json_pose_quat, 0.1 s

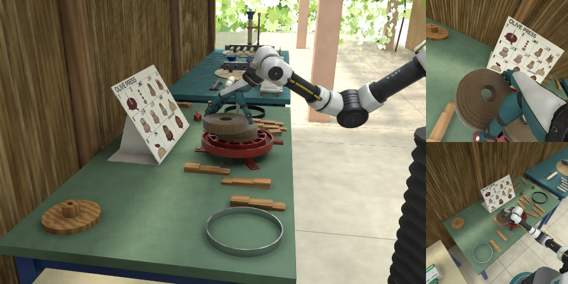R 566 -465 170, 10 14 -98, 79 -61 0, 96, tips 16 -25 117, 22 122 114, 4 114 122, -12 112 119, -28 109 99. Base. Camera 915 690 560, -23 -90 -36, -97 25 0
{"arm": {"position": [0.566, -0.465, 0.170], "rotation": [0.039, -0.893, -0.442, -0.078], "gripper": 0.096, "thumb": [0.016, -0.025, 0.117], "index": [0.022, 0.122, 0.114], "middle": [0.004, 0.114, 0.122], "ring": [-0.012, 0.112, 0.119], "little": [-0.028, 0.109, 0.099]}, "base": [0.000, 0.000, 0.000]}

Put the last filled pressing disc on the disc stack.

{"arm": {"position": [0.562, -0.470, 0.183], "rotation": [0.039, -0.897, -0.434, -0.078], "thumb": [0.013, 0.002, 0.125], "index": [0.019, 0.089, 0.123], "middle": [0.006, 0.090, 0.125], "little": [-0.028, 0.110, 0.099]}}
